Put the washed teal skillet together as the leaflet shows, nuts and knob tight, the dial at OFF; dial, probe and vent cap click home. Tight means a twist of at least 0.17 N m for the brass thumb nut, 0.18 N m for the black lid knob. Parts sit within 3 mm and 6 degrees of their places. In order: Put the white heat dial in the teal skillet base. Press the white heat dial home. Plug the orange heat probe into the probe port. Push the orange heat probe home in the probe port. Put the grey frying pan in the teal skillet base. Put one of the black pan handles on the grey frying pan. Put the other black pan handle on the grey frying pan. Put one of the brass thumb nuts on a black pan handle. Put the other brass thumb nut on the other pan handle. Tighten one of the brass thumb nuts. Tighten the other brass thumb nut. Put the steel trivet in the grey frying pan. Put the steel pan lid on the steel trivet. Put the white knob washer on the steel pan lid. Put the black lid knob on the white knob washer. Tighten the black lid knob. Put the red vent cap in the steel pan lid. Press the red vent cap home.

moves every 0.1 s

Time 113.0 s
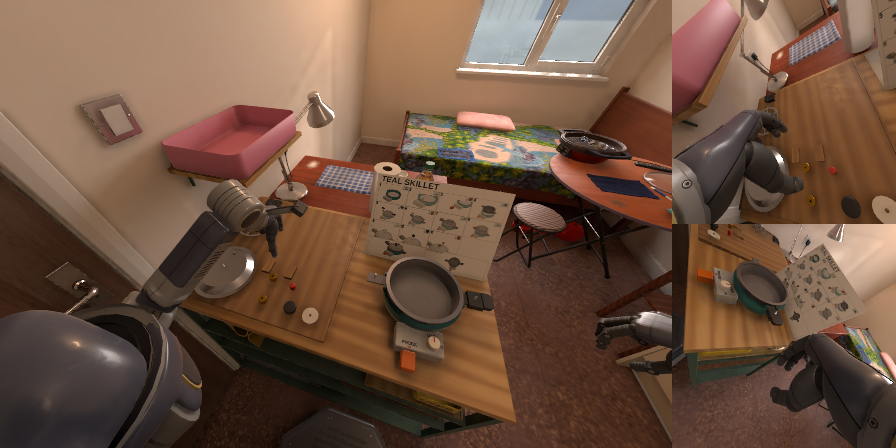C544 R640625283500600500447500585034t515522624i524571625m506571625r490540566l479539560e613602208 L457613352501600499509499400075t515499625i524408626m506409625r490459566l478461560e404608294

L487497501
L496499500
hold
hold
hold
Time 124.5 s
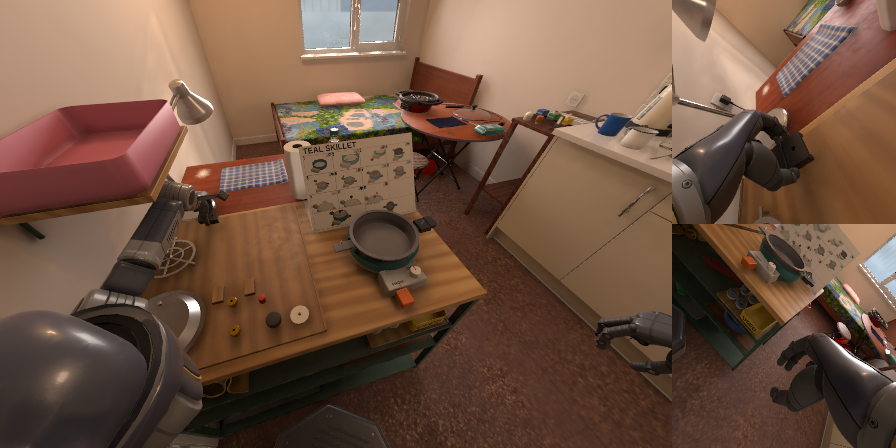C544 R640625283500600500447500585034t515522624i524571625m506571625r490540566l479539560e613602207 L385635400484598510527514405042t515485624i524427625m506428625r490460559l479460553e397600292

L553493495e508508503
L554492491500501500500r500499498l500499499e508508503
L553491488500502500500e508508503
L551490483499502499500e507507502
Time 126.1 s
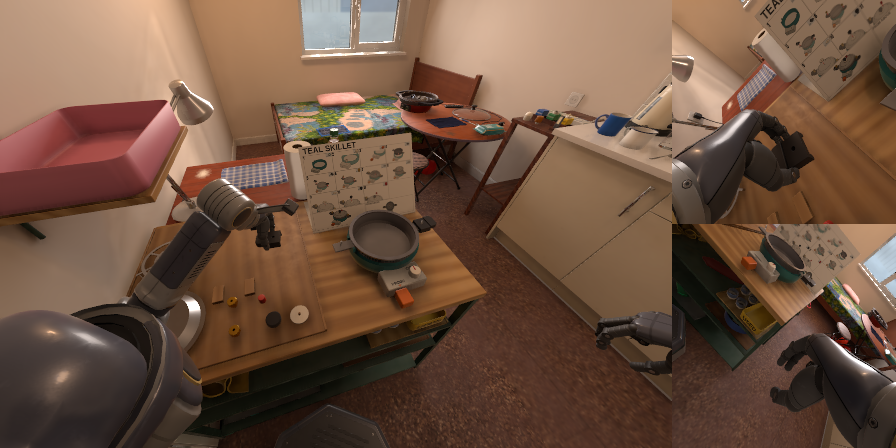C544 R640625283500600500447500585034t515522624i524571625m506571625r490540566l479539560e613602208 L453612353499600501510501401042t515484624i524427625m506427625r490458556l478458551e403608292

hold
hold
hold
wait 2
L498499500
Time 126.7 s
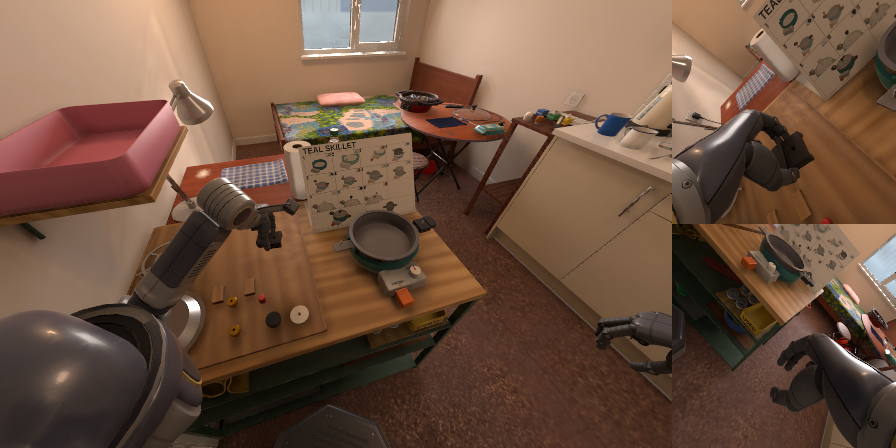C544 R640625283500600500447500585034t515522624i524571625m506571625r490540566l479539560e613602208 L453612352499600500510500400042t515484624i524427625m506427625r490458556l478458551e403608293

hold
hold
hold
R499497499 L500497499
R499491499e500492501 L500491499e500491500
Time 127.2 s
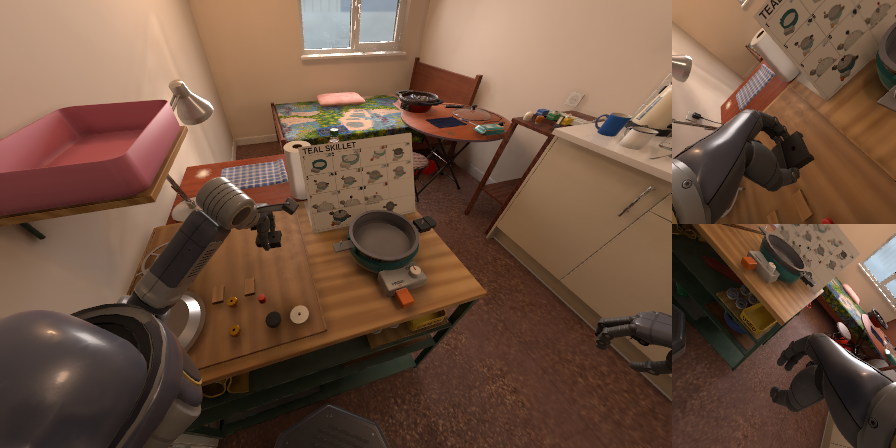C544 R640625283500600500447500585034t515522624i524571625m506571625r490540566l479539560e613601207 L453612353499600500510500400042t515484624i524427625m506427625r490458556l478458551e403607293

R499483499e500483501 L499483499e500483499
R499476499e501477501 L499477499e500477500
R499473499e502476501 L499473499e500475503
R500473500e502476501 L499474499e500476503
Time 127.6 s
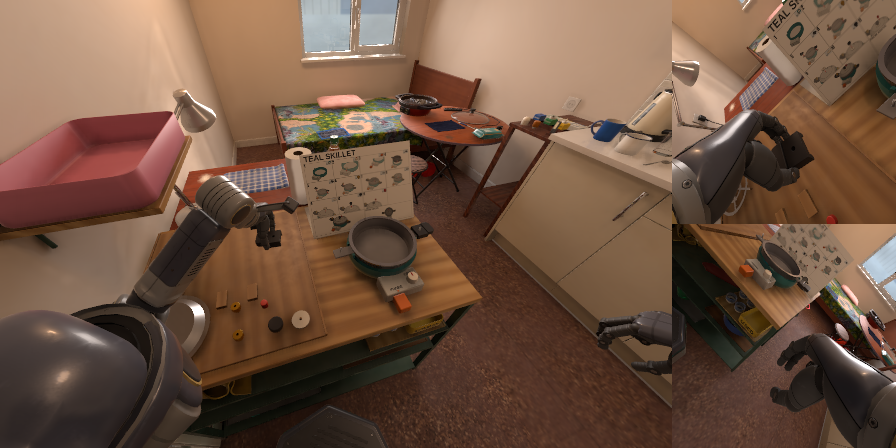C544 R640624283500600500447500585034t515522624i524571625m506571625r490540566l479539560e613601208 L453611353499600500510500400042t515484624i524427625m506427625r490458556l478458551e403607294

R499477500e501478501 L499477499e500478502
R499479499e500480501 L500479499e500479500
R499482499e499480500 L499482499e500481498
R499488499e499485500 L499489499e500487495
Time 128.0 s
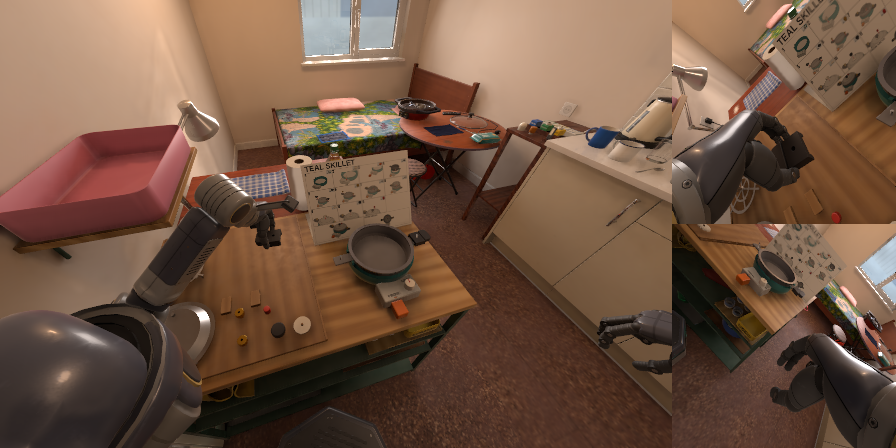C544 R640624283500600500447500585034t515522624i524571625m506571625r490540566l479539560e613601208 L453611353499600500510500400042t515484624i524427625m506427625r490458556l478458551e403607294

hold
hold
hold
hold
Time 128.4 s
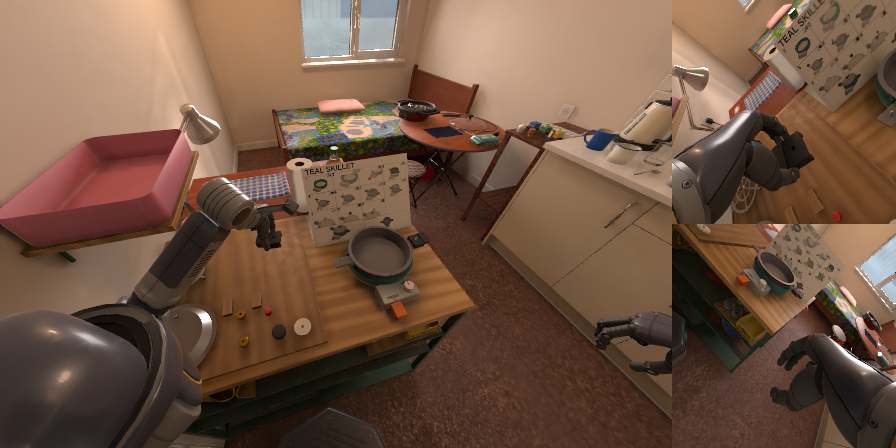C544 R640625283500600500447500585034t515522624i524571625m506571625r490540566l479539560e612602207 L453612353499600500510500400042t515484624i524427625m506427625r490458556l478458551e403608293

hold
B501498503
B502494511
B505487524
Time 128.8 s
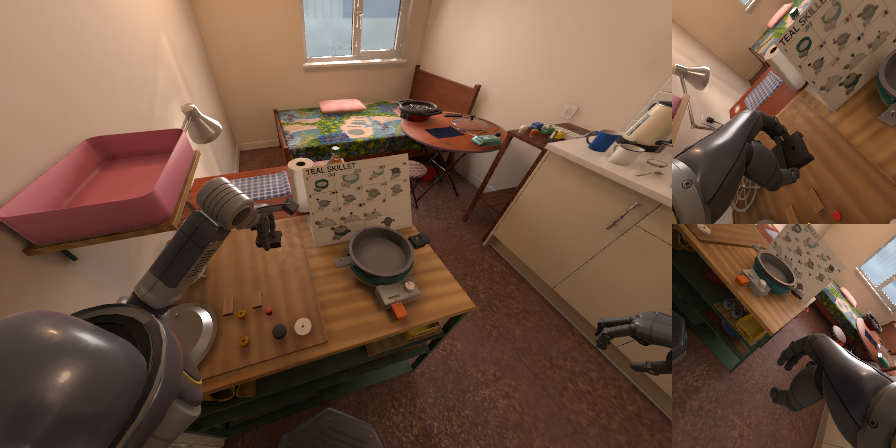C544 R640625283500600500447500585034t515522624i524571625m506571625r490540566l479539560e613602208 L453612353500600500510500400042t515484624i524427625m506427625r490458556l478458551e403608293

B509479538
B512472550
B515466559
B517463566
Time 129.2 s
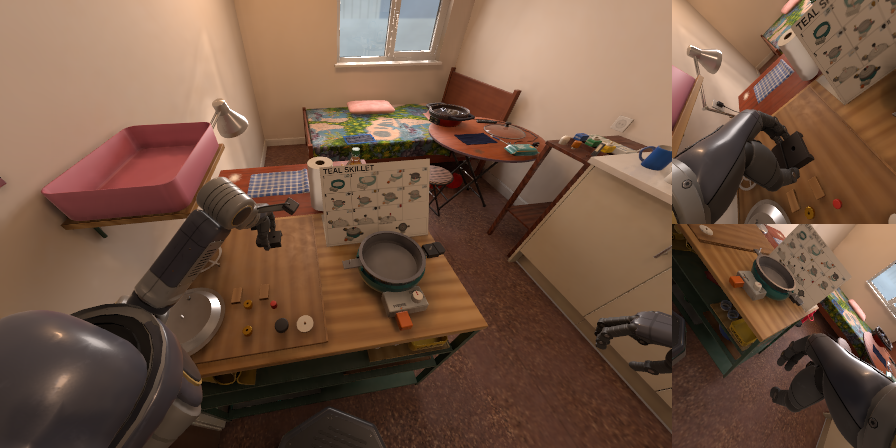C544 R640625284500600500447500585034t515522624i524571625m506571625r490540566l479539560e613602208 L453612353500600500510500400042t515484624i524427625m506427625r490458556l478458551e403608293

B518461572
B519460574
B519460574
B518461571
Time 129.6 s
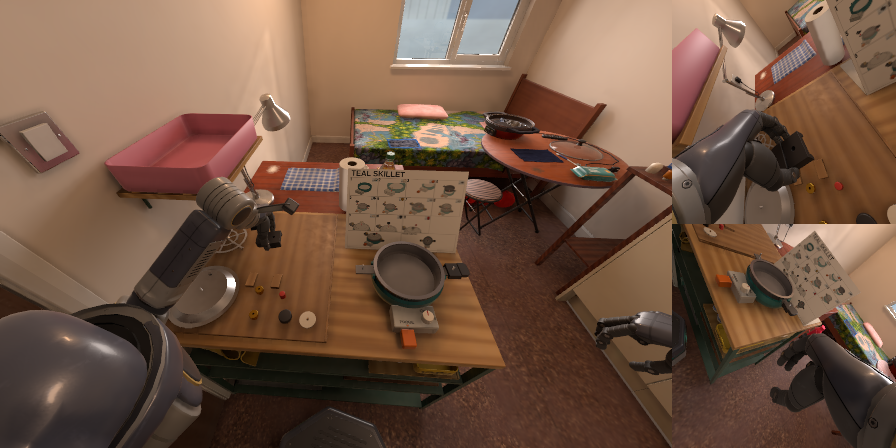C544 R640625284500600500447500585034t515522624i524571625m506571625r490540566l479539560e615602211 L453612353499600500510500400042t515484624i524427625m506427625r490458556l478458551e403608291

B516464566
R499499499 B514469557
B511474547
B508480535
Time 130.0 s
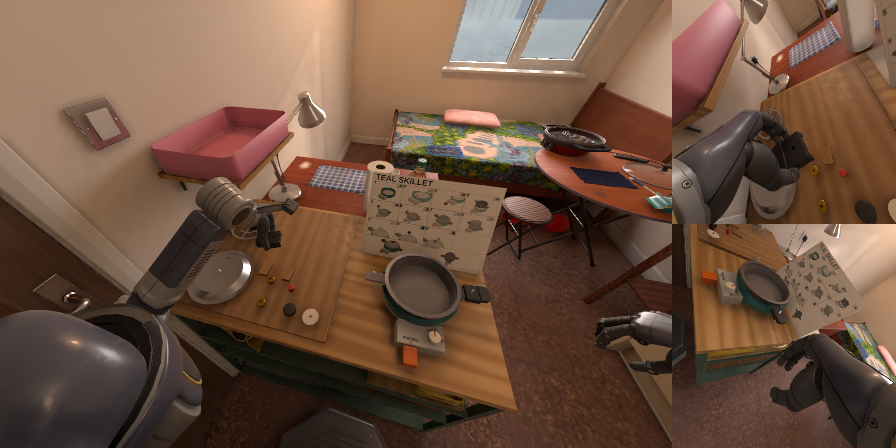C544 R639625283500600500447500585034t515522624i524571625m506571625r490540566l479539560e612602208 L453612353499600500510500400042t515484624i524427625m506427625r490458556l478458551e402608293

B505488523
hold
hold
hold
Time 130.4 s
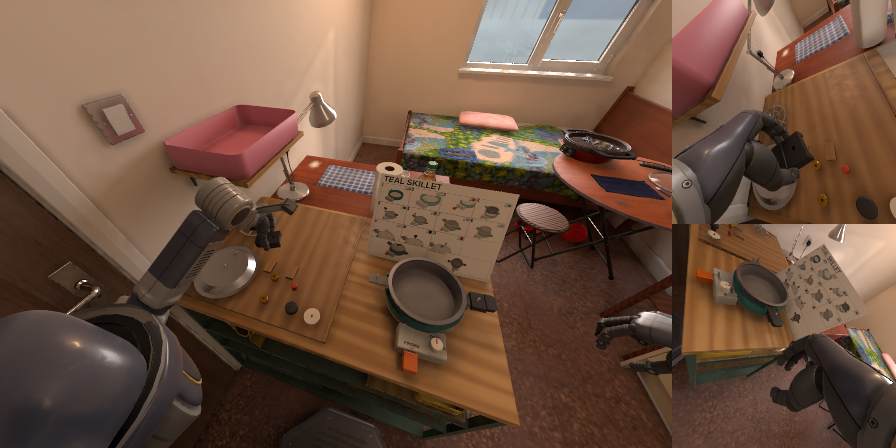C544 R639625283500600500447500585034t515522624i524571625m506571625r490540566l479539560e612602207 L453612352499600500510500400042t515484624i524427625m506427625r490458556l478458551e402608292

hold
hold
hold
hold
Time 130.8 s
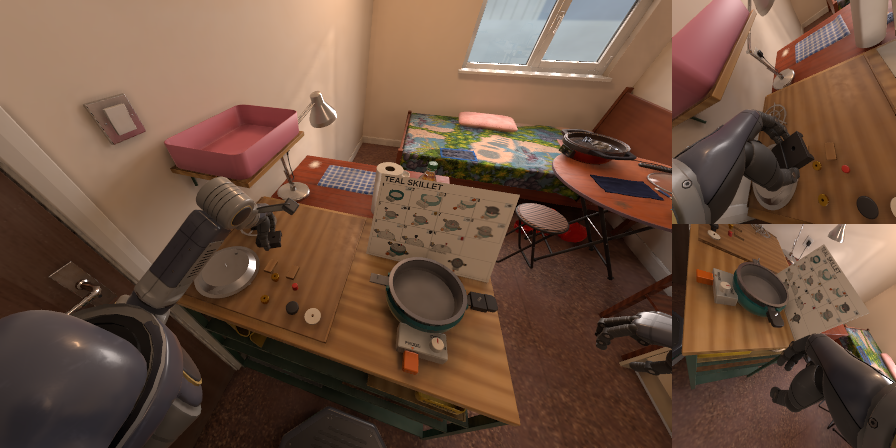C544 R640625283500600500447500585034t515522624i524571625m506571625r490540566l479539560e612602208 L453612353499600500510500400042t515484624i524427625m506427625r490458556l478458551e402608293

hold
hold
L509503499500502500500
L521508499501504501500
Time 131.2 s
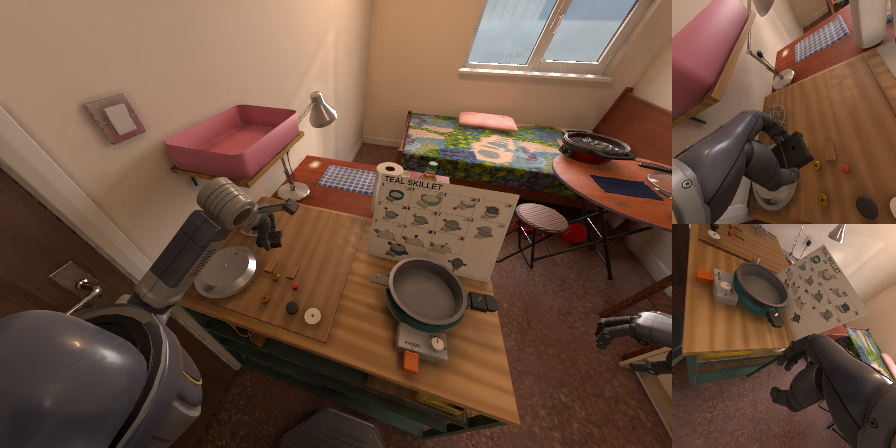C544 R640625283500600500447500585034t515522624i524571625m506571625r490540566l479539560e613602208 L453612353499600500510500400042t515484624i524427625m506427625r490458556l478458551e403608293

L535514499501506501500
L545518498502508501500
L549519497502509502500e520503517
L550519497502509502500e521501519
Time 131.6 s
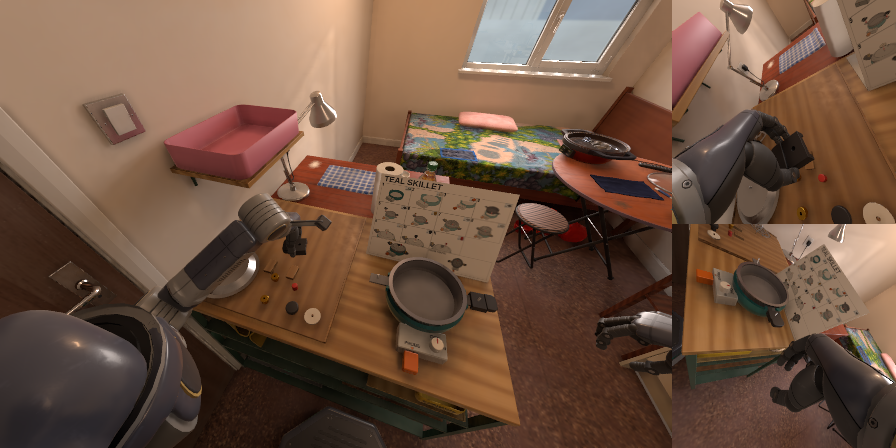C544 R640625283500600500447500585034t515522624i524571625m506571625r490540566l479539560e612602207 L470619352498600502499502400042t515484624i524427625m506427625r490458556l478458551e411610299

L550519498502509501500e524501519
L550520498502509501500e526502517
L549520498502509501500e527502516
L549519498503509501500e528501515
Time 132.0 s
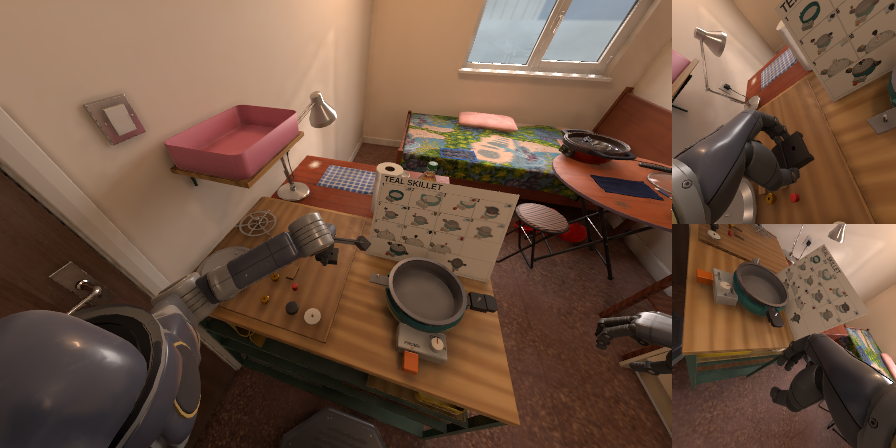C544 R640625283500600500447500585034t515522624i524571625m506571625r490540566l479539560e612602207 L495629351495600506484505401042t515484624i524427625m506427625r490458556l478458551e422610307

L549519498503509501500t504467491m500517494r500499500e529500515
L545519497502509501500
L531518498501506500500
L516516499501503500500
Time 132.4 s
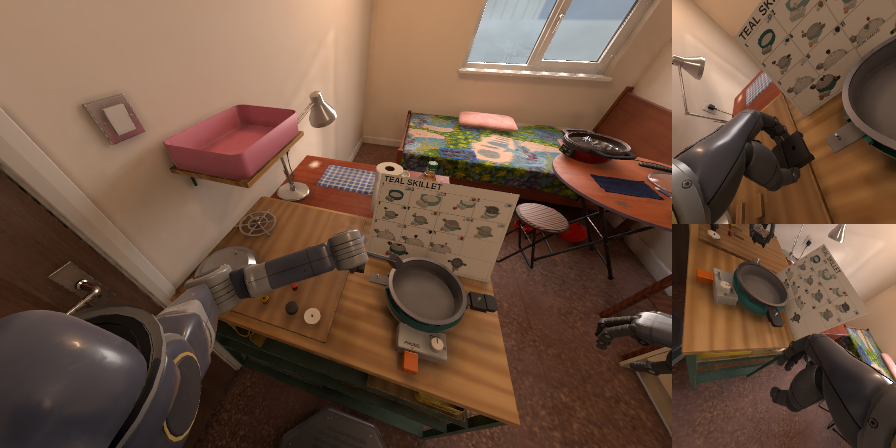C544 R639625283500600500447500585034t515522624i524571625m506571625r490540566l479539560e612602207 L513637350494599509472507404042t516484624i524427625m507428625r490457556l478458551e433611312

L505509499
L500502499501501499500
hold
hold
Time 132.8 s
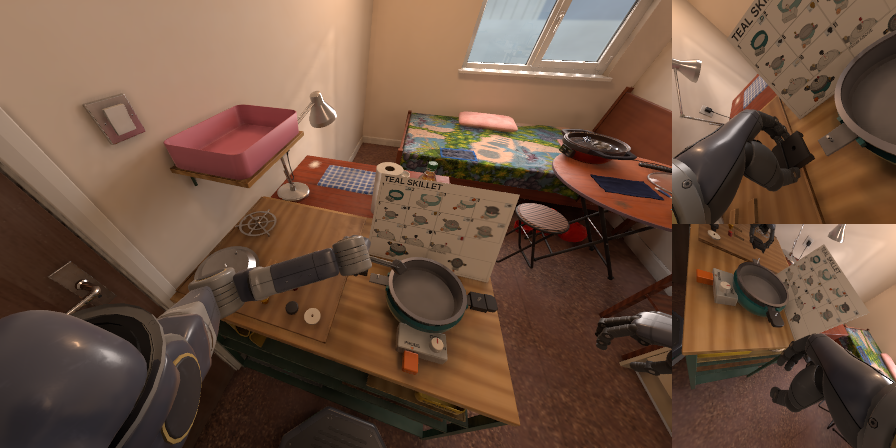C544 R640625283500600500447500585034t515522624i524571625m506571625r490540566l479539560e612602207 L515640350494599510471508405042t516485624i524427625m507428625r490457556l478458551e434612311

hold
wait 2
L497499499
hold
hold
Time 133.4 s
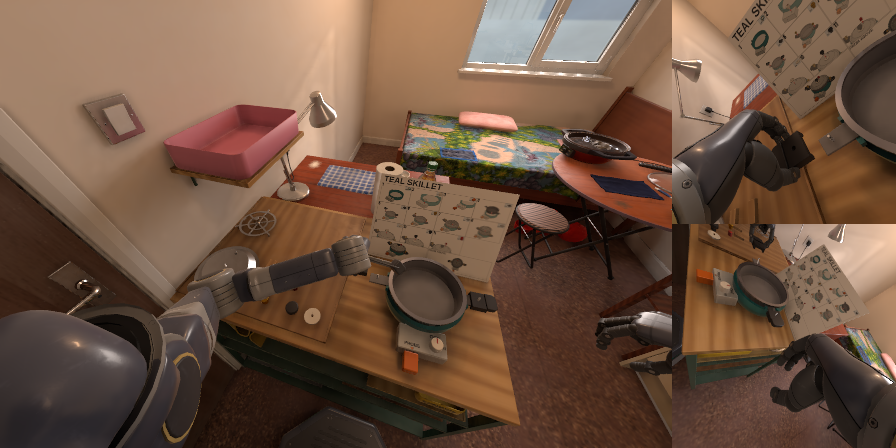C544 R640625283500600500447500585034t515522624i524571625m506571625r490540566l479539560e612602207 L515639350494599510471508405042t516485624i524427625m507428625r490457556l478458551e434612311

hold
L507500497499500500500
L516500495
L524500492
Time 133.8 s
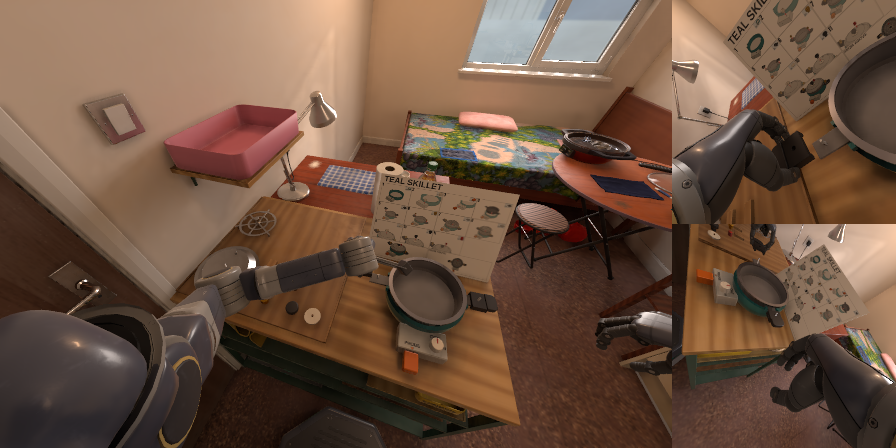C544 R640625283500600500447500585034t515522624i524571625m506571625r490540566l479539560e612602207 L520640349494599509471507405042t516484624i524427625m507428625r490457556l478458551e437612312

L526502491500501500500e524494509
L519506493
L510508496
L503506498
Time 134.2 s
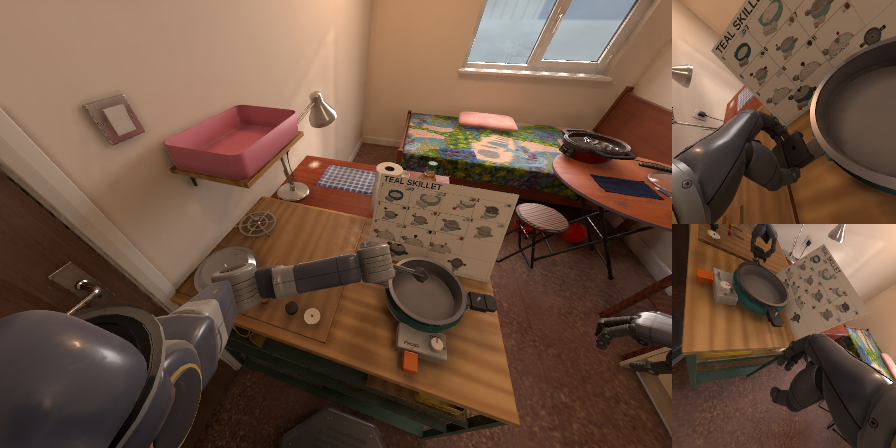C544 R639625283500600500447500585034t515522624i524571625m506571625r490540566l479539560e612602207 L527642347494599509470507405042t516485624i524427625m507428625r490457556l478458551e444611314

hold
hold
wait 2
L499501499
L498504499500501500500
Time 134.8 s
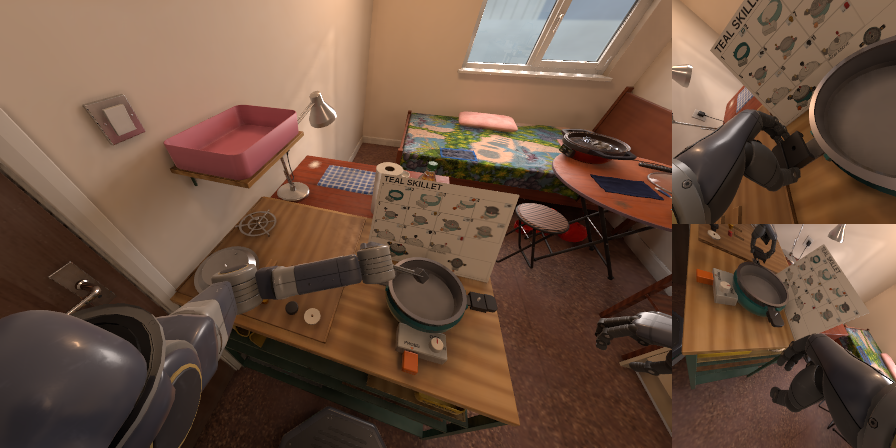C544 R639625283500600500447500585034t515522624i524571625m506571625r490540566l479539560e612602207 L527643347494599509470507405042t516485624i524427625m507428625r490457556l478458551e444611314

L498505499
L499505499t501467491
L499505499
L499505499
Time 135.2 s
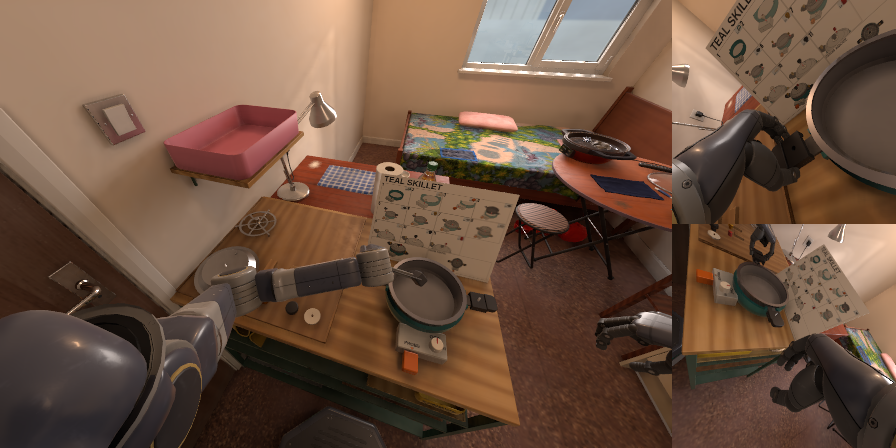C544 R640625283500600500447500585034t515522624i524571625m506571625r490540566l479539560e612602207 L527646346494599509469507405042t516484624i524427625m507427625r490457556l478458551e444612313

L499505499
L499505499
L498505499
L498505499
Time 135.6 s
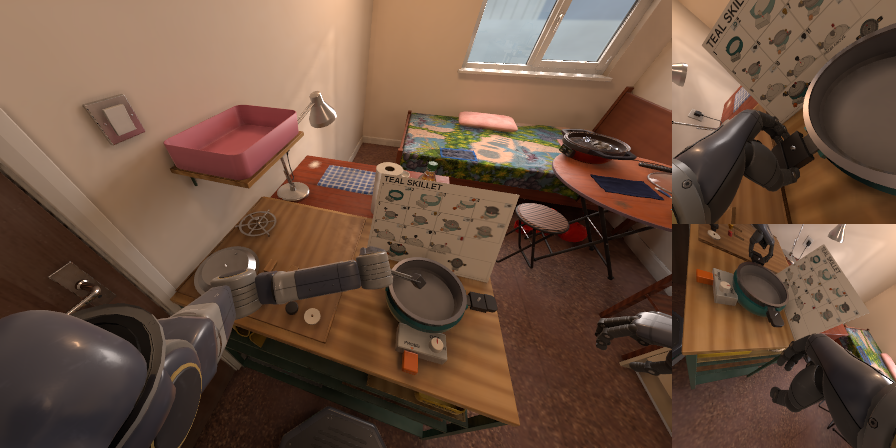C544 R639625283500600500447500585034t515522624i524571625m506571625r490540566l479539560e612602207 L527648347494599509469507405042t515484624i524427625m507427625r490457556l478458551e444613312

L499505499
L499504499
L499501499
hold
